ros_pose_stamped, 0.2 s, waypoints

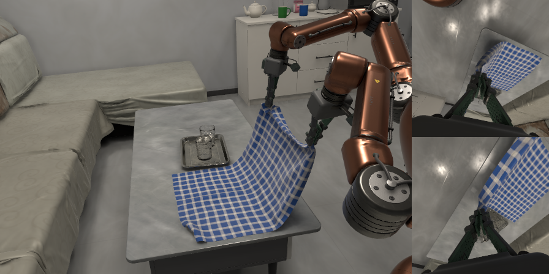R 520 -589 307, 13 -11 -99, 64 77 0, 2. L 506 -231 311, 5 -43 -90, 99 12 0, 2. Camera 939 637 786, -12 -89 -43, -98 16 -7
right_pose: {position: {x: 0.5202, y: -0.5886, z: 0.3072}, orientation: {x: 0.340, y: 0.936, z: -0.028, w: 0.081}}
right_gripper: {position: 0.0018}
left_pose: {position: {x: 0.5064, y: -0.2307, z: 0.3111}, orientation: {x: 0.648, y: 0.728, z: -0.148, w: 0.167}}
left_gripper: {position: 0.0022}

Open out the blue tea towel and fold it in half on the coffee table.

right_pose: {position: {x: 0.4753, y: -0.5904, z: 0.2631}, orientation: {x: 0.355, y: 0.934, z: -0.018, w: 0.040}}
right_gripper: {position: 0.0001}
left_pose: {position: {x: 0.4596, y: -0.2331, z: 0.2649}, orientation: {x: 0.677, y: 0.713, z: -0.127, w: 0.132}}
left_gripper: {position: 0.0002}
